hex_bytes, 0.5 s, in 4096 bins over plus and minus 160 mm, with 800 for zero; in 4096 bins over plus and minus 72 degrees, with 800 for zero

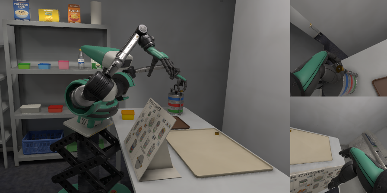R 78 141 1130, 0 100 0, 92 0 -39, 96, tips 15 -12 123, 21 106 124, 4 106 125, -13 107 122, -28 104 102. L 302 350 1900, 0 100 0, -92 0 -39, 20, tips 17 -31 124, 24 -65 125, 6 -67 125, -10 -40 64, -21 -39 58. Base. Camera 1312, 1 21 98, 100 -3 0

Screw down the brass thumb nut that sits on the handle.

8008008008008008000008008008008008008008008008008008008008008008007F97F67F9802806E1DF357E280F8038008008008008008008037F07C67F87F57D6800800800
